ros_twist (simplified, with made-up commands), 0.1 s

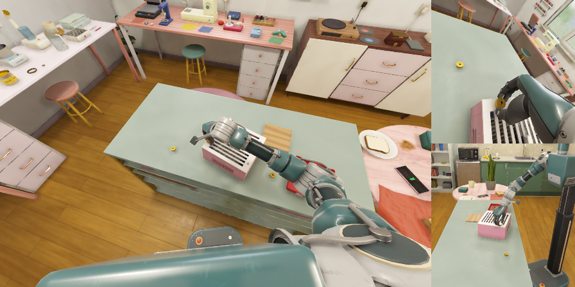R 520 -12 131, 1 2 -100, 95 32 1, 18, tips 14 28 124, 23 61 125, 6 61 125, -10 42 56, -22 42 51. Base. Head -5 58. Camera 121 -9 739, 53 -4 -85, -9 -100 0

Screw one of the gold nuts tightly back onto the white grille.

twist: {linear: {x: 0.000, y: 0.000, z: 0.000}, angular: {x: 0.00, y: 0.00, z: 0.00}}
gripper: {position: 0.003}
thumb: {thumb_x: 0.000, thumb_y: 0.000, thumb_z: 0.000}
index: {index_x: 0.000, index_y: 0.000, index_z: 0.000}
middle: {middle_x: 0.000, middle_y: 0.000, middle_z: 0.000}
ring: {ring_x: 0.000, ring_y: 0.000, ring_z: 0.000}
little: {little_x: 0.000, little_y: 0.000, little_z: 0.000}
cmd_vel: {linear: {x: 0.000, y: 0.000}, angular: {z: 0.00}}
head: {pan: 0.00, tilt: 0.00}
